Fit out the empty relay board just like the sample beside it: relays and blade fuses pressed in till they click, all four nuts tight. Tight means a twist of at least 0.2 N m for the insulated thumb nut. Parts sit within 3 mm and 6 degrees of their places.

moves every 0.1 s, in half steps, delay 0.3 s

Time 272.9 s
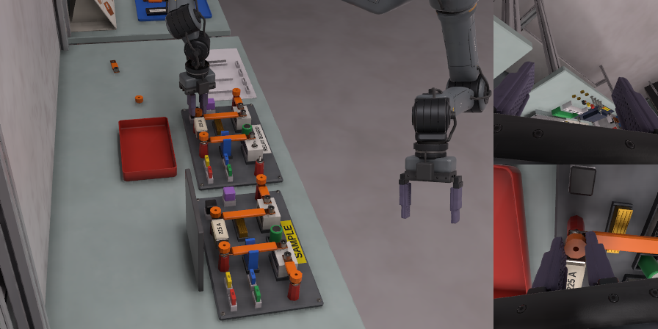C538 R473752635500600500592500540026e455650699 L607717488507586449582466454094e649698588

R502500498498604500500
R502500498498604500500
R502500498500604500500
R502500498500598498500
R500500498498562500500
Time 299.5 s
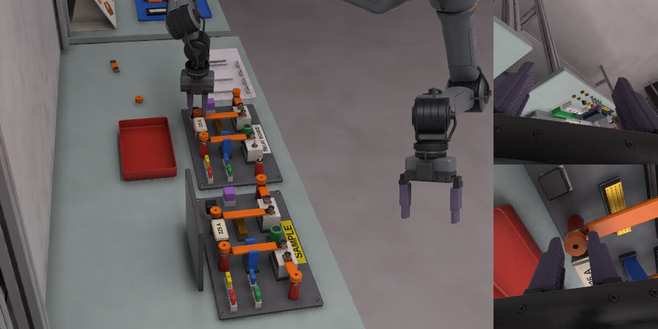C538 R473752635500600500598500521031e456651699 L607717488507586449582466454094e649698589

R500500500500398500500
R500500500500398500500e493486493
R502500498498396500500
R506500497498396500500
R508500497500396498500
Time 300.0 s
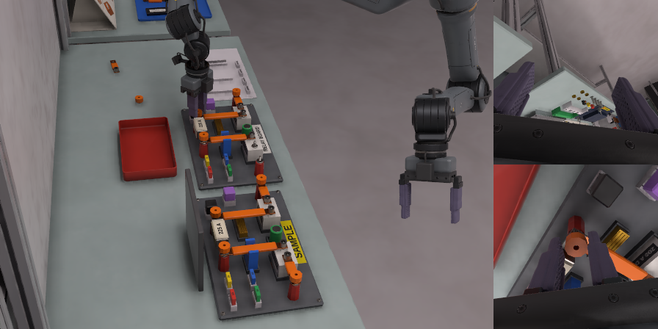C538 R473752635500600500546500589031e455649698 L607717488507586449582466454094e649698589

R500500500500398500500
R498500500500398500500e493486489
R500500500500396500500
R500500500500396500500
R500500502500398500500
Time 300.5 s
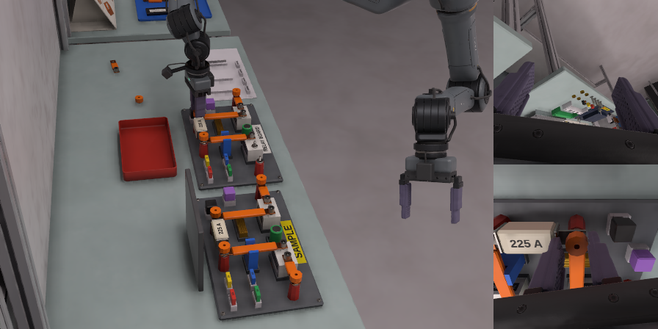C538 R473752635500600500452500588031e453646696 L607717488507586449582466454094e649698589

R500500500500398500500
R500500498500396500500e495488489
R500500500500404500500
R500500500500442500500
R500500500498480500500
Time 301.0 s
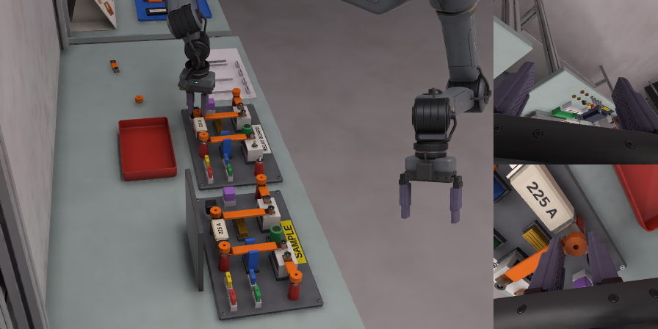C538 R473752635500600500400500508031e452643694 L607717488507586449582466454094e649698588

hold
hold
R500500500500500500470
hold
hold
